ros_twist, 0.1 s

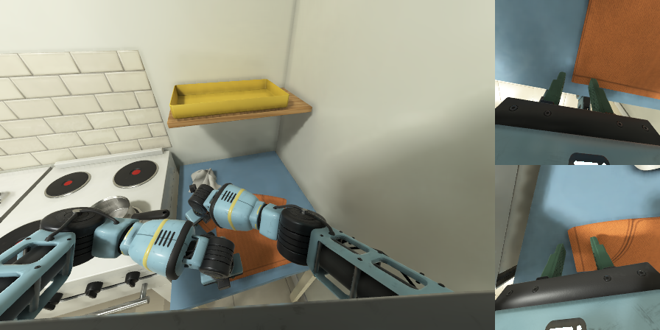R 485 170 835, 24 24 -94, 70 -71 0, 45. L 272 61 831, 9 2 -100, 21 -98 0, 42. Base. Head -3 40. Camera 93 -4 1453, 76 -4 -65, -5 -100 0

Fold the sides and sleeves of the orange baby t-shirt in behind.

right_twist: {linear: {x: 0.000, y: 0.000, z: 0.000}, angular: {x: 0.00, y: 0.00, z: 0.00}}
right_gripper: {position: 0.045}
left_twist: {linear: {x: 0.005, y: 0.007, z: -0.018}, angular: {x: 0.08, y: -0.14, z: 0.01}}
left_gripper: {position: 0.042}
cmd_vel: {linear: {x: 0.000, y: 0.000}, angular: {z: 0.00}}
head: {pan: 0.00, tilt: 0.00}
